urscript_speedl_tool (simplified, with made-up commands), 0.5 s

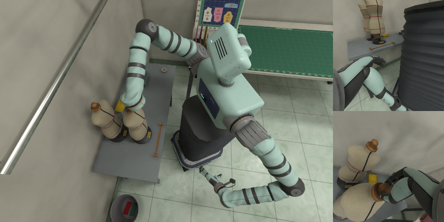R -213 704 393, 0 100 0, -62 0 78, 21, tips 12 22 104, 18 56 105, 3 54 105. L 252 1060 126, 25 75 62, 93 0 -37, 81, tips 12 24 95, 18 -102 96, 3 -102 98. Base. Camera 1134, -2 89 46, 100 2 0

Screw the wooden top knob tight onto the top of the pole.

right: speedl(in_tool([0.000, -0.001, 0.000, 0.00, 0.00, 1.93]), a=5)
right: rq_move(238)
right: set_thumb([0.002, 0.008, -0.002])
right: set_index([0.000, -0.006, -0.002])
right: set_middle([0.000, 0.000, 0.000])
left: speedl(in_tool([0.000, 0.000, 0.000, 0.00, 0.00, 0.00]), a=5)
left: rq_move(0)
left: set_thumb([0.000, 0.000, 0.000])
left: set_index([0.000, 0.000, 0.000])
left: set_middle([0.000, 0.000, 0.000])
set_base([0.000, 0.000, 0.000])
